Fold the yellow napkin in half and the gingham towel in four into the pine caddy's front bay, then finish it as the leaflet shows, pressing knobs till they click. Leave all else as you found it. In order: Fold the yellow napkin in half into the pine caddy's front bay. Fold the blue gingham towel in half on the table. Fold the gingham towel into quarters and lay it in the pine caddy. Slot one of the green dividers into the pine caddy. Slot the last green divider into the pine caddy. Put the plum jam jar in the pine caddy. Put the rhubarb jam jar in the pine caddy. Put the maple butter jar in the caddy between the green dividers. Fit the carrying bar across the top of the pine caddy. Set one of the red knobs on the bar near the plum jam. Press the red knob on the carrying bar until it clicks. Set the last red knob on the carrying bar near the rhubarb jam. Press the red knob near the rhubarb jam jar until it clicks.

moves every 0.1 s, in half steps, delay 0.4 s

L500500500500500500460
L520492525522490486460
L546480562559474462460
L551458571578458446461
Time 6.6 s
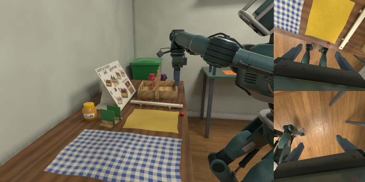C517 R649576601501600500516500599110e591519552 L547557464500600500516500599110e563513391

L534434554581446441500
L506416521576436440500
L477408489572430440500e532558388
L450408456568426441500
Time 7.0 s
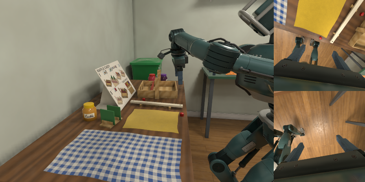C517 R649576601501600500516500599110e591519552 L554553474519592534495466594081e562521385

L433410433564424441500
L422418409561422440500
L415430395560422438500
L410446381560424438500e590510408
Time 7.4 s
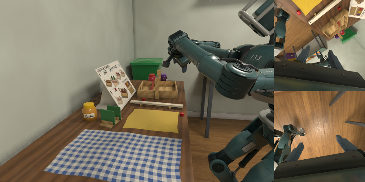C517 R649576601501600500516500599110e592520552 L548532471516544588430442542060e568534363

L408462374559426438500e593490417
L428480394546442449500
L457492435529466468500
L478500468515482484500
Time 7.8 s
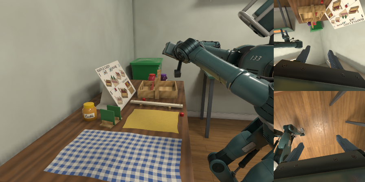C517 R649576601501600500516500599110e592519552 L530518448473505596406479474060e585540340

L484504478510486488500
L486502478509488488500
L485502476509488488500
L483504476509488488500
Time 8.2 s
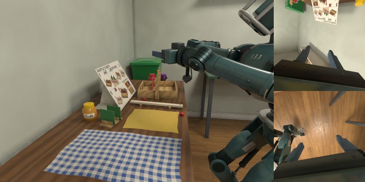C517 R649576601501600500516500599110e591519552 L522517436451496587413505451060e596536332

L486504478509488488500
L486504478509488488500
L487504477509488488500
L486504478510488488500
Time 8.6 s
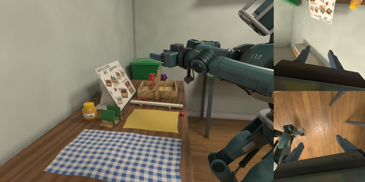C517 R649576601501600500516500599110e591519552 L518518431443495582418516445060e599533330

L485504476510486488500
L484512468511484483500
L480520456513480478500
L478526451516476475500e522464501
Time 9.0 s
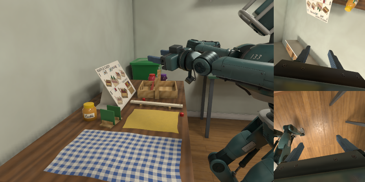C517 R649576601501600500516500599110e591519552 L515519425435494576426528439060e603525329

L478524451516476473500e516484498
L479526452516476473500e512506493
L481528454518476472500e510512492
L481538454518474468500e507510495
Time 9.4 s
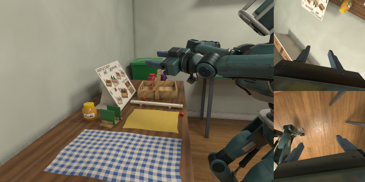C517 R649576601501600500516500599110e591519552 L512522418425497566439543433060e607516329

L483546453519472463500e505506496
L484552455519470459500e500502500
L487554454519468457500e500498500
L499578443522460443500e500502500
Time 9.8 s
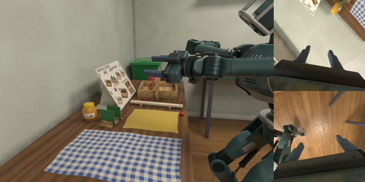C517 R649576601501600500516500599110e591519552 L507528408415507552462561431060e609517328

L519612429526448425500e499514496
L553636430525442410500e494528496
L587638441520444403500e494536494
L620624455513450402500e492536496
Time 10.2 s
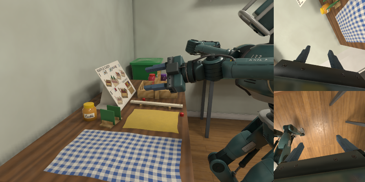C517 R649576601501600500516500599110e591519552 L506543395411535529511578438060e610518328

L640604464507456402500e495520498
L658576473501464404500
L666548478498470405500
L622522486496482431500
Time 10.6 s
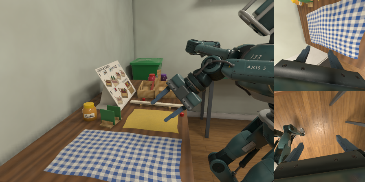C517 R649576601501600500516500599110e591519552 L522568384440580509572558462060e609525326

L556506495497492467500
hold
L500500500
R501498502502500499460
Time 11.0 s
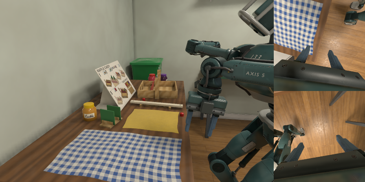C517 R649576601501600500516500599110e591519552 L554579379499600500598501480060e609526326

R514468538524512489460
R529424587556526478460
R521388611575528473464
R498370607582520475500
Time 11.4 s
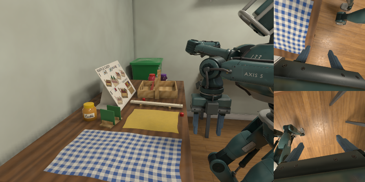C517 R649576601501600501516499599105e591519552 L554579379500600500598500481060e608526326

R463364592580506480500
R433366573575494484500
R403376554567484486500
R381390535561476491500
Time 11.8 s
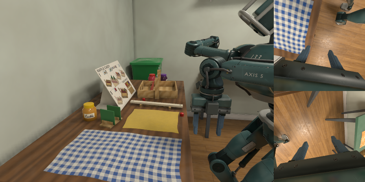C517 R652555620521587545527451583069e587523546 L554579379500600500598500481060e608526327

R363408515553470494500e477534423
R351426501545464496500
R345444484538460499500
R342460470532458499500
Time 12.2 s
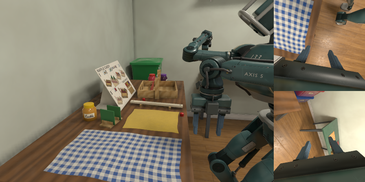C517 R634529632521553582514415551060e581531533 L554579379500600500598500481060e608526327

R341476455523456500500e496538429
R345488443520456501500e502550440 Le500496500
R352498432514456503500e511586466
R356510425509454501500e522614496
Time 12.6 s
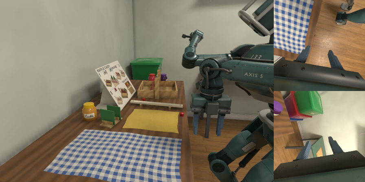C517 R597515629493525597501403525060e578539517 L554579379500600500598500481060e608526327

R361524416504452501500e532624512
R366530406502452499500e536608512
R375538396497454499500e537586508
R383546389493454498500e533568499
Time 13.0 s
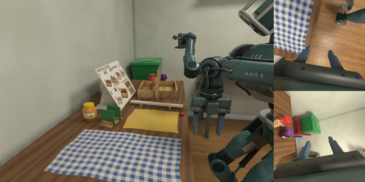C517 R566516614462516591495401515060e580556509 L554579379500600500598500481060e608525327

R392554384489454498500e532556499
R400556381485456495500e531552504
R410558375485458493500e529544504
R418562368482458492500e526538497
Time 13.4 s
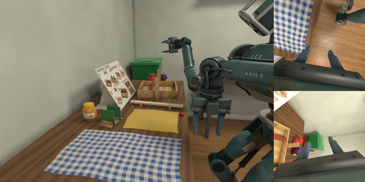C517 R540524591434518573490402515060e587574510 L554579379500600500598500481060e608525327

R431564361480458490500e524532491
R440562358480458490500e524528496
R451558354479460489500e522524501
R459558351476460485500e516518498
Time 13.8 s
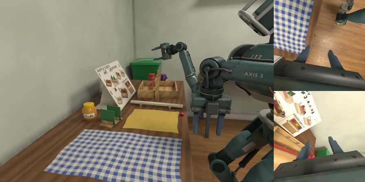C517 R521537564417529547479405522060e593584509 L554579379500600500598500481060e608526327

R470556345475460484500e513514495
R481554341477462483500e511512496
R492550341476464481500e508508499
R502546342477464478500e502504495
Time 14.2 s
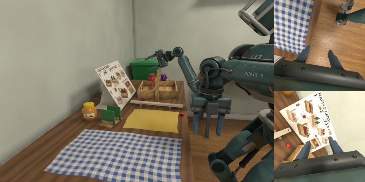C517 R511550533411542516464411528060e598589508 L554579379500600500598500481060e608525327

R512542340479464476500e499498496
R522538339478466474500e494494496
R532532342482466473500e490490497
R543528344483466472500e487486498
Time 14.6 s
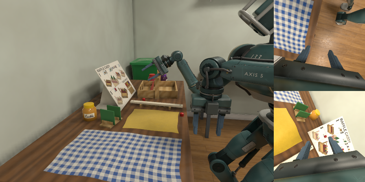C517 R510560499417554485444423530060e600591506 L554579379500600500598500481060e608525327

R555522346487468469500e481478505
R566520353490470465500e474470505
R577520359496472465500e469462507
R587518364500472464500e460450508
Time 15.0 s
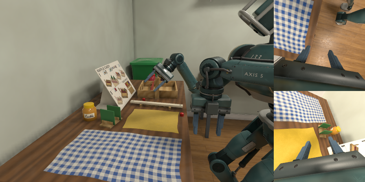C517 R516566469433564462426437524060e598589505 L554579379500600500598500481060e608526327

R602518376508474459500e455434504
R616520390518480455500e452420492
R621526422532490454500e458412477
R617530460548504455500e464410466
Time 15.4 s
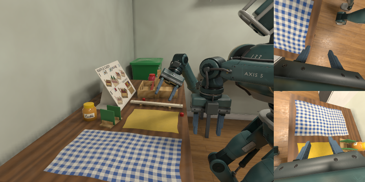C517 R535571435464577447408462506060e592582506 L554579379500600500598500481060e608526327

R590526514561524463500e469406473
R559518562569544473500e471400491
R526506565551540484500e480420503
R507498536525522493500
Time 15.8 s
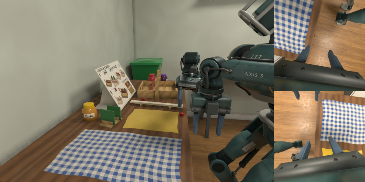C517 R559577422494595470400493498060e583565501 L554579379500600500598500481060e608525327

R498498511
hold
hold
hold
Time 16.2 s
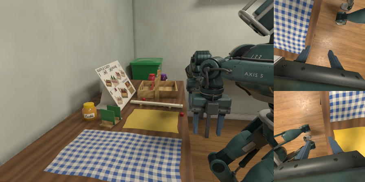C517 R564579431500600499402500519060e579550500 L554579379500600500598500481060e608525327

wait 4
B503497499
B507492499
B512486498
B516481497
B521476496
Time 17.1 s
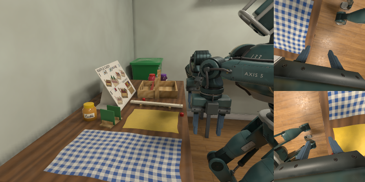C517 R564579432500600500402500519060e579550501 L554579379500600500598500481060e608525327

B524472495
B527469494
B529467494
B531464494
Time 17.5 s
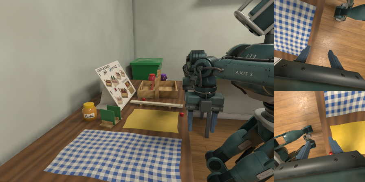C517 R559579441500600500402500520060e574550510 L548579388500600500598500480060e602526336

B532462494
B533462493
B533462493
B533463494
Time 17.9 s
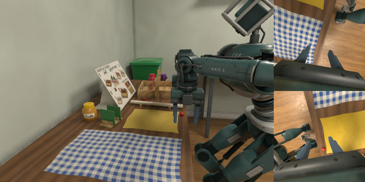C517 R549579458500600500402500522060e565550527 L537579406500600500598500478060e590525352

B531464494
L500500500 B528467494
B526470495
R500500500 B523474496
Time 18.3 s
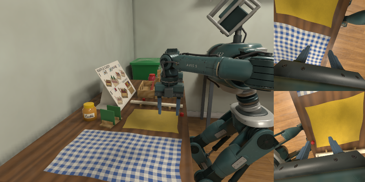C517 R539579476500600500403500523060e556550547 L527579424500600500597500477060e577525372

B520478496
B516482497
B511487498
B506492499
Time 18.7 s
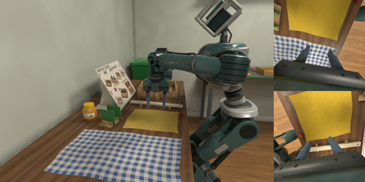C517 R530579494500600500403500525060e548550563 L517579442500600500597500475060e567525388

hold
hold
hold
hold
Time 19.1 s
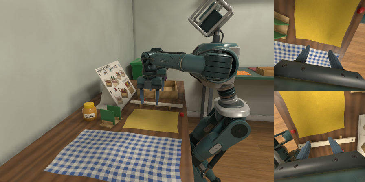C517 R525579503500600500403500526060e545550571 L511579451500600500597500474060e562525395

hold
R497536499e498496513 L499536498
R496574495500498500500e497490522 L499576496500498500500
R494598496e499492520 L501600496500496500500e497532499
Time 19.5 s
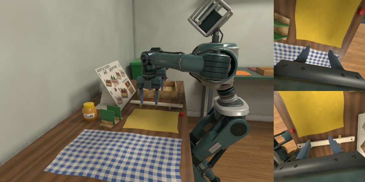C517 R525579503500600500403500526060e545550570 L512579451500600500597500474060e562525395

R492604496500498500500e502514512 L501602497e493534498
R495600498e506532504 L501598497
R497590499e509542501 L499588498
R498566501 L499566498e489518504
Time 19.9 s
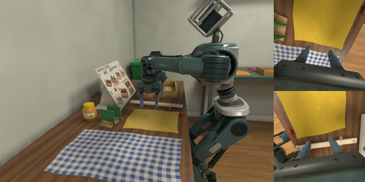C517 R525589502500600500403500525060e544549574 L511589450500600500597500475060e562529395

R500544500 L500544500
R500520500 L500522500
R500506500
hold
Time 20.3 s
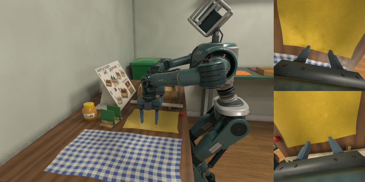C517 R524610502500600500403500524060e546556574 L512610450500600500597500476060e559533396

R500506500
R500506500499498498490 L500508500501498502490
R500506500499498498490 L500506500501498502490
R500504500499500498490 L500506500502500499490
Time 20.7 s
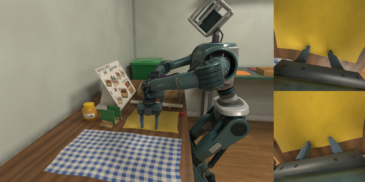C517 R524612502499600500403499524060e546557574 L512612450500600499597500476060e558534396

R499504498499500498490 L498504501503500501490
R499504498499500498490 L498504501501500502490
R501504497500500500490 L501504502500500500490
R501504497500500500490 L501504502500500500490
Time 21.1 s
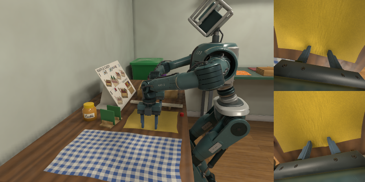C517 R524612502499600500403499523046e546557574 L512612450501600499597499476050e558534396

R501504497501500497490 L500504500501500502490
R500504500501500497490 L499504498501500502490
R501504502499500498490 L499504498500500500490
R501502504500500500492 L499502496500500500490
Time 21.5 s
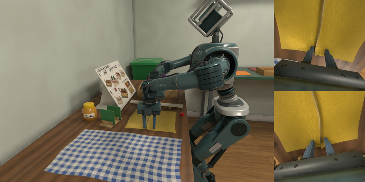C517 R524612502499600500403499523027e546557574 L512612450500600500597499476031e558534396

R501502502500500500494 L499502498500500500494
L499502498500500500494
hold
hold
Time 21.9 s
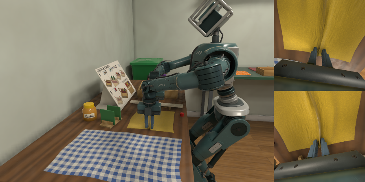C517 R524612502500600500403500523008e546557574 L512612450500600500597500476011e559534396

hold
R501490502 L499490498
R501472502 L499472498
R501442502 L500442500
R501418502 L502420499
R501402502 L500402500
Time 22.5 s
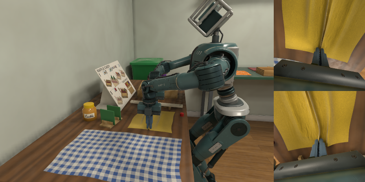C517 R524612502500600500403500523002e546557574 L512611450500600500597500476003e559534396

R499394504e491440499 L498394505
R488396526e492420518 L488394526500498500500
R477404549e495426540 L477404549
R468416569500498500500e503432554 L469416567
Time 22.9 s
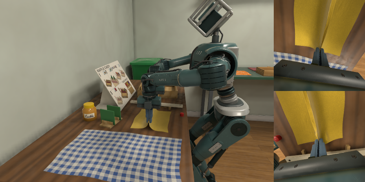C517 R524596502500600500403500524002e545550574 L512596450500600500597500476003e562533394

R465426579e507436559 L466426576e435442555
R465434585500498500500e510448562 L467434584500498500500
R469442592500498500500e516450567 L472442593
R475454601e523458575 L477452600502498499500
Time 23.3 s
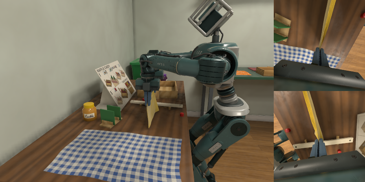C517 R520578509500600500403500524002e544535581 L508577457500600500597500477003e554525400

R479462606500498500500e529468579 L482460604
R484470610e532470578 L488468608500498500500
R490476612502498499500e537476578 L493478611
R494484613e538492576 L496486612500498500500
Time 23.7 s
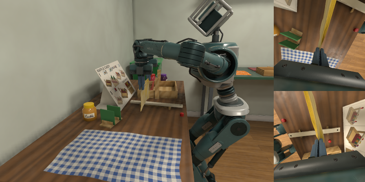C517 R513563530500600499402500522002e547524596 L501563478500600500598500478003e541513414

R495492615502498499500e542502574 L498492613
R497496616500498500500 L501496614
R501498614501498502500 L503498614501498502500
R503500614 L505500613e483492600
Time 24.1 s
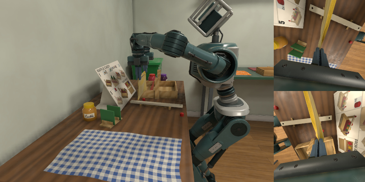C517 R511558551500600499402500521002e555520612 L500558498500600499598500479003e531506433

R504502616502498499500 L507502612502498499500e489494604
R507504614502498499500 L511504613502498499500e496498606
R511506613 L516506613e502504606
R519508612 L523508611501498502500e508508605
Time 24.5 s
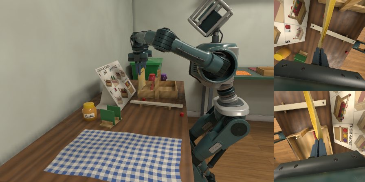C517 R511557575499600499402500519002e565522627 L500557522500600499598500480003e526504455

R527510609502498499500 L529510609e516512603
R536514606 L536514606500498500500e523516598
R542518604 L545518601e528516594
R548520591501498502500 L552522590e531514580
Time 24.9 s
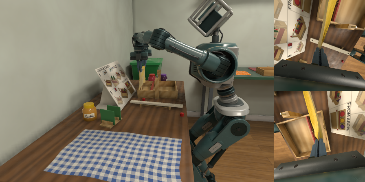C517 R514558602500600500402500519002e576524638 L504558549500600500598500482003e526505477

R550522573 L550522573501498502500
R533512543 L532514542
R512504515 L511504513
L499500498502500499500
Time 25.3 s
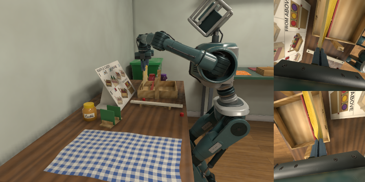C517 R522562623500600500401500517002e591528646 L514562571500600499598499483003e532508498

hold
L500500500
hold
R500500500
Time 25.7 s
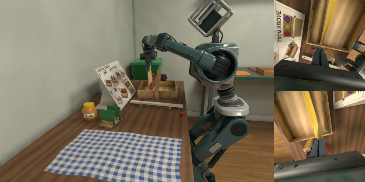C517 R527564628500600500401500516002e596530649 L518563576500600500599500484003e534509502

hold
hold
hold
hold
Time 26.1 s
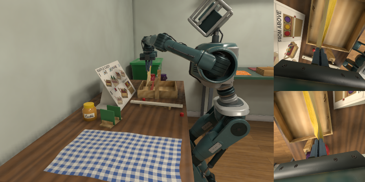C517 R527564628500600500401500517002e596530649 L518563576500600500599500483003e534509502

hold
R502506499 L502506499
R509534497 L509534497
R519564495 L519566495
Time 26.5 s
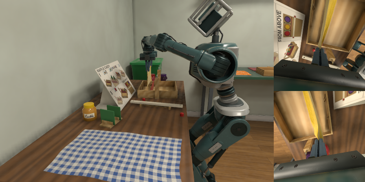C517 R527564628500600500401500517002e596530649 L518563576500600500599500483003e534509502

R532576495 L534578494
R547574494 L548574491e488514490
R559566492 L560566489e494506494
R566560489 L566562489500498500500
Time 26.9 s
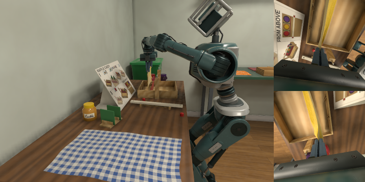C517 R529570628500600500401500517002e599532650 L520570575500600500599500483003e532512501

R567560491 L566560489
R567560491 L566558489
R567558491 L569558490
R569558490 L569560490e506510517
